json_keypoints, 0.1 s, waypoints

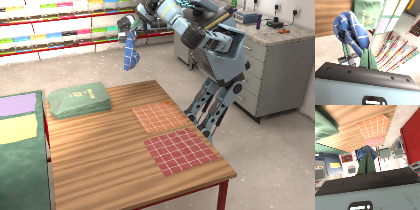R 535 -56 1074, 6 81 -58, -100 7 -1, 3. L 538 52 1245, 62 -34 -70, 75 -1 66, 2. Base. Camera 999 1635 1693, -30 -81 -50, -93 36 -2
{"right": {"points": [527.2, -153.5, 1143.2, 545.9, -56.6, 1074.0, 523.4, -55.1, 1073.7]}, "left": {"points": [463.8, 92.8, 1329.5, 546.6, 51.5, 1252.4, 530.3, 51.6, 1237.8]}, "base": [0.0, 0.0, 0.000]}

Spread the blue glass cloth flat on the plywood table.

{"right": {"points": [527.4, -153.9, 1143.7, 544.9, -56.9, 1074.4, 524.9, -55.5, 1074.2]}, "left": {"points": [463.7, 92.9, 1329.5, 546.0, 51.5, 1251.9, 531.1, 51.7, 1238.6]}, "base": [0.0, -0.6, 0.000]}
